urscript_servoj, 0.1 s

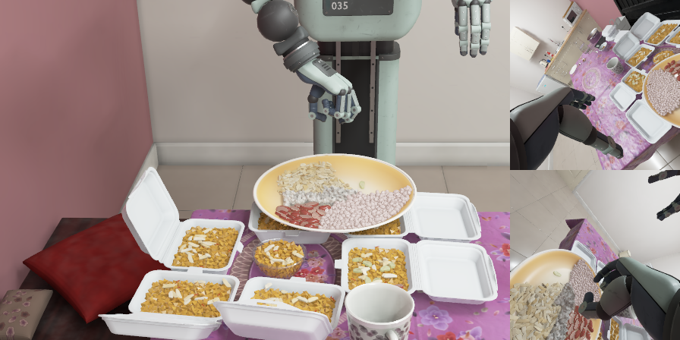R joints 125 31 50 110 22 -9 -78, 493 -47 918, 12 -1 -99, 35 94 3, 13, tips 14 20 90, 15 55 91, 5 36 62, -8 34 55. L joints 158 23 39 109 46 -16 -11, 515 158 1075, 0 0 -100, -100 0 0, 81, tips 13 10 103, 18 -89 104, 3 -89 105, -11 -90 102. Torso joints 666. Camera 1743 -33 1482, -88 -11 -46, -10 99 -5
servoj([2.1849, 0.5405, 0.8683, 1.9186, 0.3884, -0.1487, -1.3602]) # right
rq_move(215) # right
set_thumb([0.014, 0.020, 0.090]) # right
set_index([0.015, 0.055, 0.091]) # right
set_middle([0.005, 0.036, 0.062]) # right
set_ring([-0.008, 0.034, 0.055]) # right
servoj([2.7601, 0.4023, 0.6817, 1.9045, 0.8101, -0.2757, -0.1896]) # left
rq_move(0) # left
set_thumb([0.013, 0.010, 0.103]) # left
set_index([0.018, -0.089, 0.104]) # left
set_middle([0.003, -0.089, 0.105]) # left
set_ring([-0.011, -0.090, 0.102]) # left
set_torso([0.666])

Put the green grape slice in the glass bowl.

servoj([2.0940, 0.4425, 0.8590, 1.8170, 0.3017, -0.2293, -1.5228]) # right
rq_move(253) # right
set_thumb([0.015, 0.031, 0.087]) # right
set_index([0.017, 0.045, 0.087]) # right
set_middle([0.005, 0.036, 0.060]) # right
set_ring([-0.008, 0.035, 0.053]) # right
